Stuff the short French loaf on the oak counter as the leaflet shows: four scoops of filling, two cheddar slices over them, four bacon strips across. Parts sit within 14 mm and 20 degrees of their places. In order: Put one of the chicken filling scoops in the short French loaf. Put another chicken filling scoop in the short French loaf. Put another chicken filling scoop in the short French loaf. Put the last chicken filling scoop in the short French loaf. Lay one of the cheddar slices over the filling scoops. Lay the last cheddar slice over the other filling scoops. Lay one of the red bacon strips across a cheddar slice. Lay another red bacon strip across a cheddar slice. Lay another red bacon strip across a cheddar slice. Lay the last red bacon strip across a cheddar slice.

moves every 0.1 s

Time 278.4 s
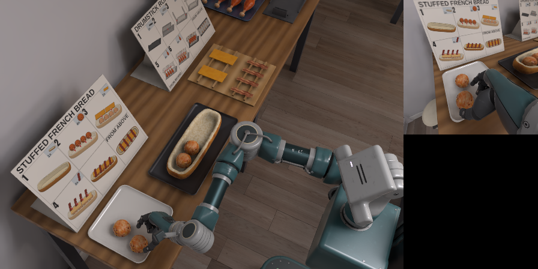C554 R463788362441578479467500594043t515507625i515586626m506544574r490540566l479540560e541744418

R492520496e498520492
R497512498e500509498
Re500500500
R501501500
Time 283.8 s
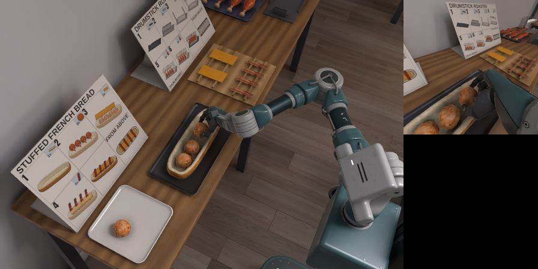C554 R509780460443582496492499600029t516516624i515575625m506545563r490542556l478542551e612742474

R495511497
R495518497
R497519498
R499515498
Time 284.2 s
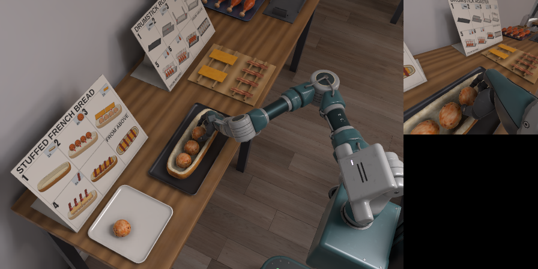C554 R507786460444583496492499600029t516516624i515575625m506545563r490542556l478542551e610745474

R500507498
R500503498
Rt499511499r500501499
R500500499
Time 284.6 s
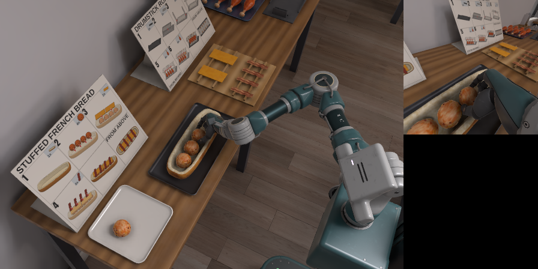C554 R507789460443582496492499600029t515516624i515575625m506545563r490542556l478542551e609746474

hold
Rt501509499i501491499
R501498499t501503500i501497500
Rt501500500i500501500
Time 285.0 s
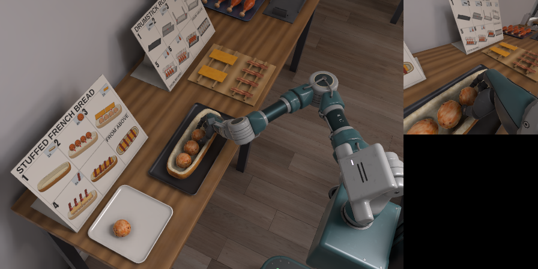C554 R507789460443582496492499600030t514515624i515576625m506545563r490543556l478542551e609746474

Rt500499500i500501500
R500498499t500498500i500502500
Rt500497500i500502500
Ri500504500m500500501r500499501l500500501
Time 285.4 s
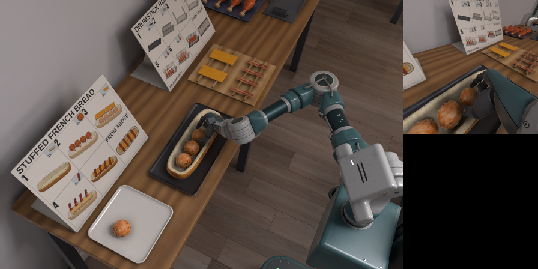C554 R507789460443582496492499600033t515513624i515578625m506545563r490543556l478542551e610745474

R500499498m500499503r500498502l500499502
R500493497t501494500i500507500m500499506r500499504l500498504
R499486496500499500500t501493500m500499507r500499503l500500503
R496476491t501495500m500500506r500499506l501499504
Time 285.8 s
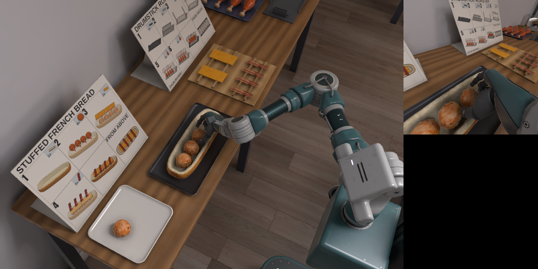C554 R507787460443582496492499600039t515510624i515583626m506544567r490541559l478540554e609744474

R491470484500498501500t500499500m500500505l501499504
R483472472500497501500r500500504e477485495
R476479461500496501500m500500502r500500502l500499502e465487491
R472487455500496501500m500500501r500500502
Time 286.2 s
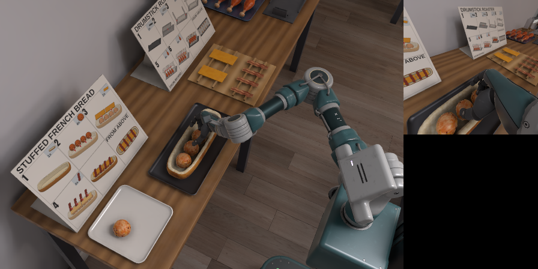C554 R500776449443582493488500599043t515507624i515586625m506544573r490540564l479539558e600739472

R472494453500496502500m500500501l500500501
R472498453500496502500
R472499453500496502500
R471499452500496502500
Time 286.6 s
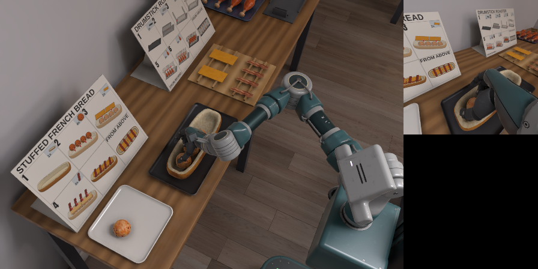C554 R487774430441580490482500598043t515507624i515586625m506544574r490540566l478539559e582739465

R471500452500496502500
R472500452500496502500
R472500453500496501500
R472500453500495501500
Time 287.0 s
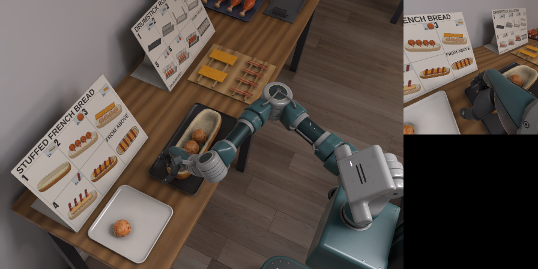C554 R475774411440579486477499597043t515507624i515586625m506544574r490540566l478539559e565739453

R471501453499495502500
R472503453499496502500
R472504453500496502500
R472507453500496502500
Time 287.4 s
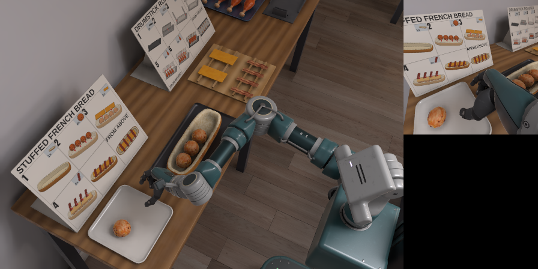C554 R462775391440578482471500596043t515507624i515586625m506544574r490540566l478539559e552740438

R474510456499496502500
R479513465499497502500
R486513476
R493510486500499501500
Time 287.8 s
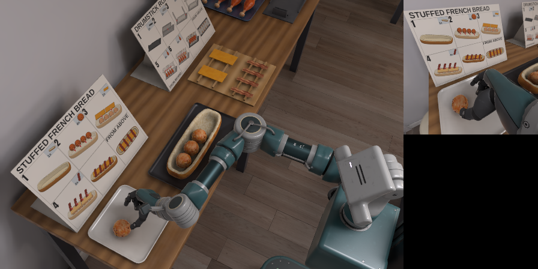C554 R453780377439577479467500594043t515507624i515586625m506544574r490540566l478539559e544743425

R497505493
hold
hold
hold
hold
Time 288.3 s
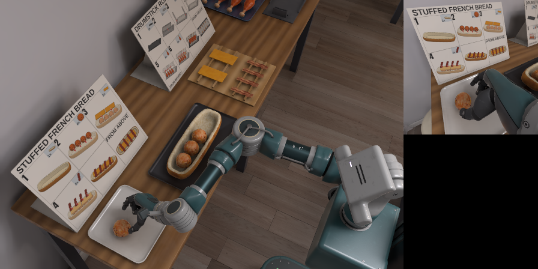C554 R452782375439576479466500594043t515507624i515586625m506544574r490540566l478539559e543744424

hold
R501500500
hold
R501500500
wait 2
R496507498
R491515496
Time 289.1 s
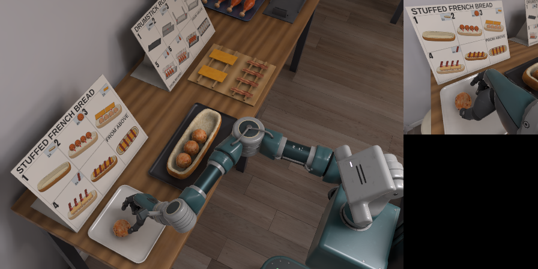C554 R451784375439576479466500594043t515507624i515586625m506544574r490540566l478539559e543744424

R487523495
R487526495
R492521497
R497511498
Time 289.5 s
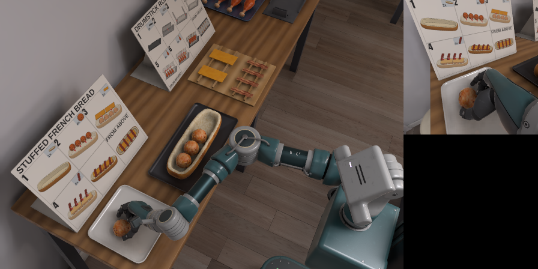C554 R446793374439576479466500594043t515507624i515586625m506544574r490540566l478539559e542749419

R500504499
hold
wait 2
Rt500505500i500495500
Rt500510500i500489500
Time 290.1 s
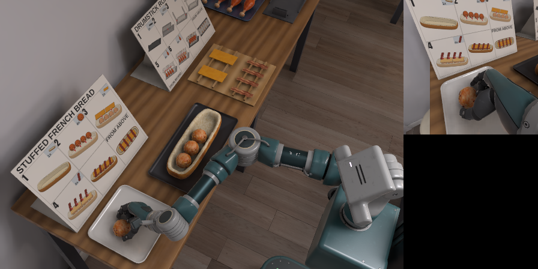C554 R446794374439576479466500594041t515508624i515585625m506544574r490540566l478539559e542750419

Rt500511500i500488500
Rt500510500i500489500
Rt500499500i500498500
Rt501503499i501494499m500500499r500500499l501500499
Rt501508499i502490498m500500497r500500497l501500497
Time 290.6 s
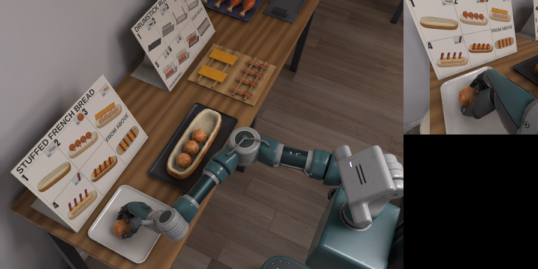C554 R446794374439576479466500594031t515514625i515576626m506544574r490540566l478539559e542750419

Rt500511499i501490498
Rt500513498i501488498m500500497r500500497
Rm500500497r500500497l501501498
R501496500t501513498m500500497l501501498
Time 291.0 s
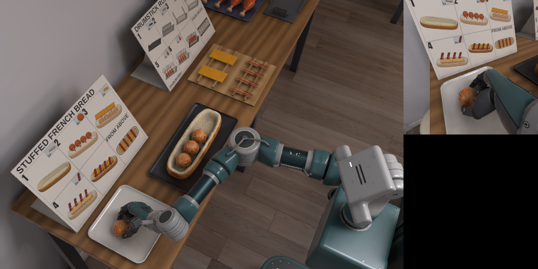C554 R446794374439576479466500594029t515515624i515575625m506544570r490540562l479539556e542750419

R502489501m500500497r500500497l500500498
R503478503i501488498m500500497r500500497l500500498
R505467505500501500500
R510461512501502499500m500500497r500501498l500501498
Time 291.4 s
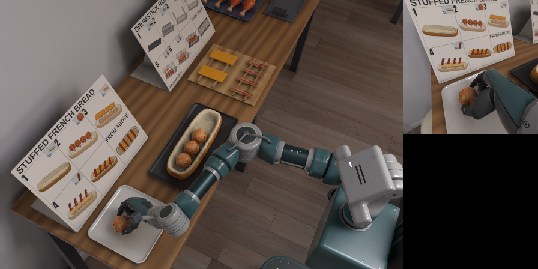C554 R447788375439576479467500594029t515516624i515575625m506544567r490540559l479540554e542746421

R517461523501503499500
R524468534500503499500
R529478541500503498500m500501498r500501499l500501499
R531488544500504498500
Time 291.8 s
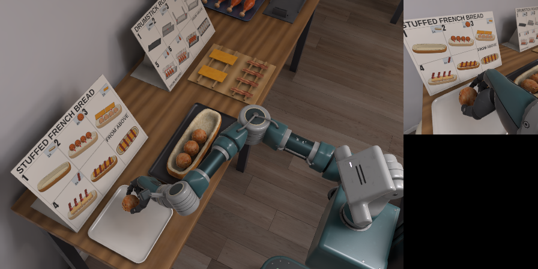C554 R456773388440578482471500596029t515516624i515575625m506544564r490541557l478541552e548738433

R532495545501504499500
R532499546501503499500r499501499e531503541
R532500546500503498500
R532500545500503498500
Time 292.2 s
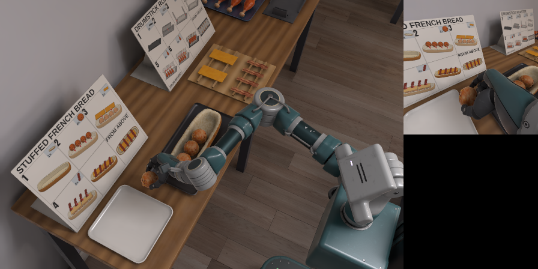C554 R469771407440578485476500597029t515516624i515575625m506545563r490542556l478542551e561737449

R532500544501503498500
R532499544501504498500
R531499545500504498500
R531499545500503499500
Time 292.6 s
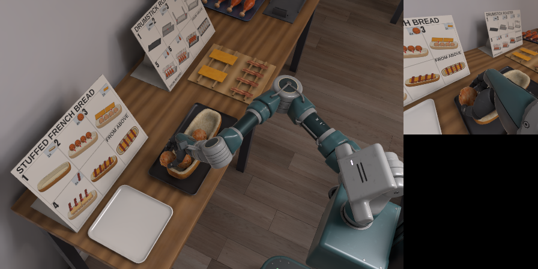C554 R483771426441580489481500598029t515516624i515575625m506545563r490542556l478542551e577737462

R532499545501503499500
R532499544501504499500
R531499544500504498500
R531501544500503498500
